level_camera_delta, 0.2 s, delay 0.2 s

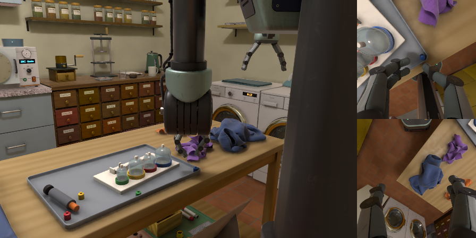R 328 88 1085, 0 100 0, -100 0 8, 126, tips 0 -75 146, 12 74 147, -12 74 147. L 48 350 862, 0 100 -1, 100 0 9, 25, tips 0 21 144, 12 -21 146, -12 -21 146. Base. Camera 429, 0 27 96, 100 -2 0

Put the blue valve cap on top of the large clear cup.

R499500500500500500500i500500500m500500500 L515533501501495501505t500503501i500498500m500498500 B500500500
